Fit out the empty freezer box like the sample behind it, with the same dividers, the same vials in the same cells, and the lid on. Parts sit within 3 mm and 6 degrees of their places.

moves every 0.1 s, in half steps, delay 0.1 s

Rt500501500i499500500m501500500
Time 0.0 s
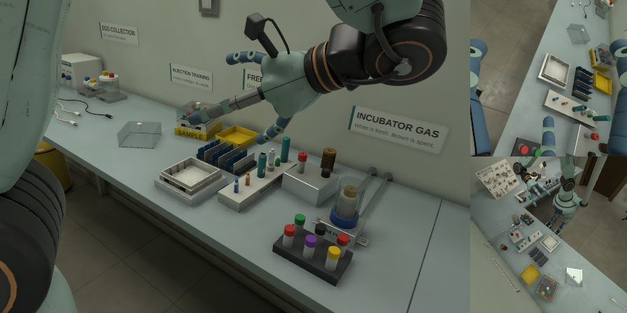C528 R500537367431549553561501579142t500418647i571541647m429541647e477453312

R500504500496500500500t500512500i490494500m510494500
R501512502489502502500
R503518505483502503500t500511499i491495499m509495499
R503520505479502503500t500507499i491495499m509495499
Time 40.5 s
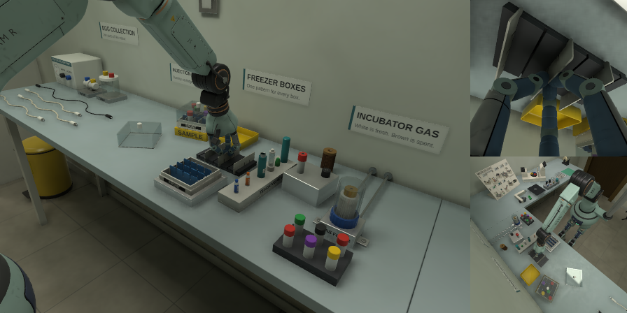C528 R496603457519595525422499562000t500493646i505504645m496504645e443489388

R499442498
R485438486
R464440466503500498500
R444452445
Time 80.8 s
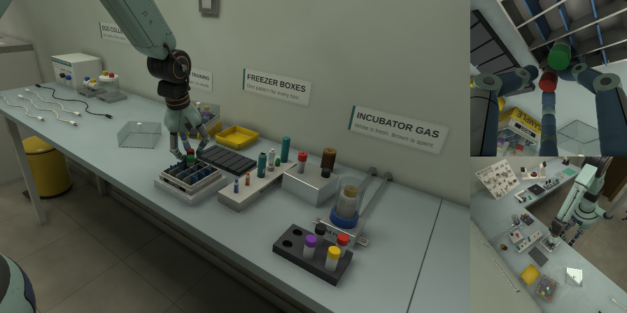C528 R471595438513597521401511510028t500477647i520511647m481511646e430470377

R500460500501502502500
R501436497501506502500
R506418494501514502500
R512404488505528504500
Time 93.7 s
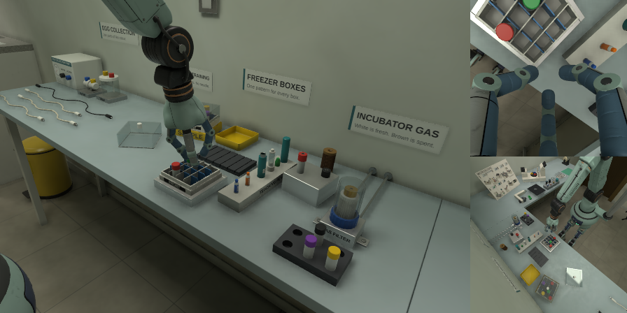C528 R483581404520597516593487464029t500478646i520511646m480511646e423457356

R580494435499480482500
R578496436494480485500
R580498435491480489500
R580500435488482491500
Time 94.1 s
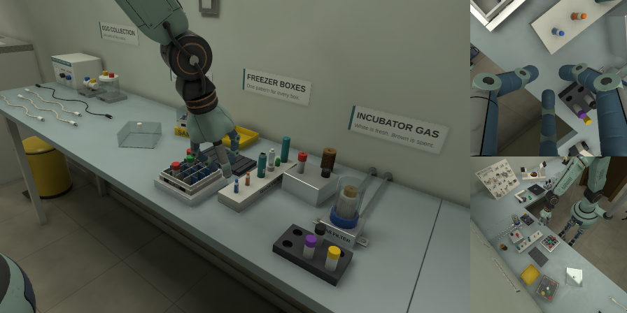C528 R498580392527595517595477477029t500478646i520511646m480511646e426457353

R580502435488482491500
R578504436486482492500
R582504434484482493500
R581506436486482496500
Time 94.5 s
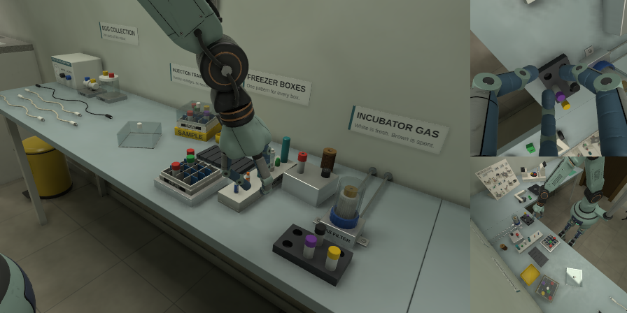C528 R516580377530594512595471492029t500478646i520511646m480511646e435460351

R579510437486482499500
R580512435484482500500
R578514436487482501500
R572518441491486501500
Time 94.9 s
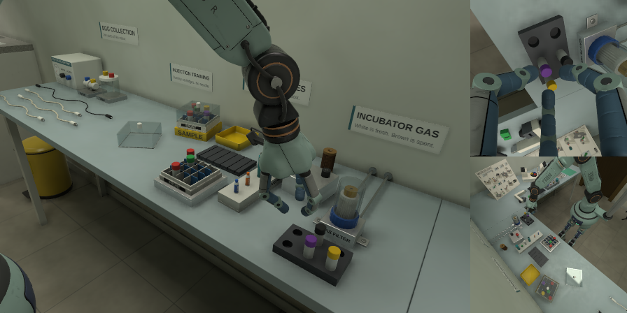C528 R533583363529595507595470509029t500478646i520511646m480511646e446467348

R561520450495492499500
R544522465496496498500
R526522478
R513514490
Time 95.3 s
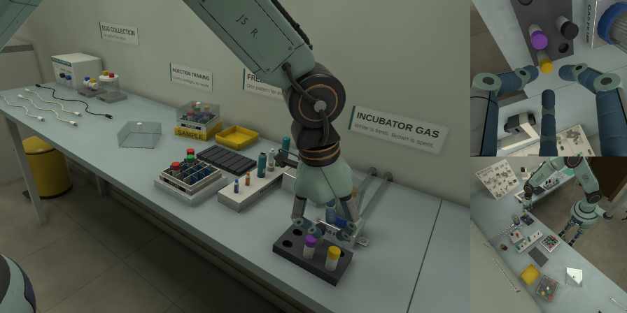C528 R545587354529596505594471516029t500478646i520511646m480511646e456474345

R505506497
R500500500
hold
R501502502
R510518501
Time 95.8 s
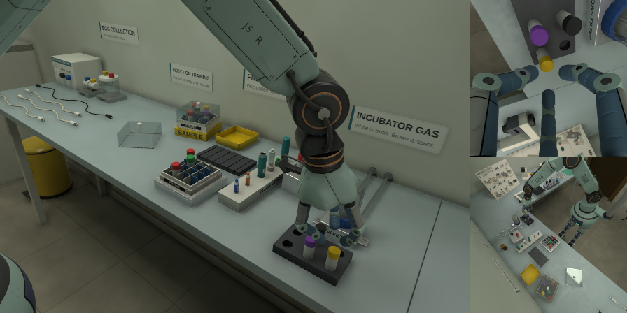C528 R546588353529596505594471515029t500478646i520511646m480511646e458476344

R517534502
R512538500
R504534500
R500528500
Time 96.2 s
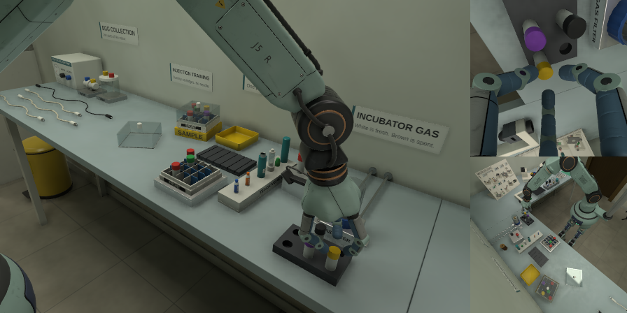C528 R548595353529596505594471515029t500478646i520511646m480511646e462479345

R500524500
R500516500
hold
hold
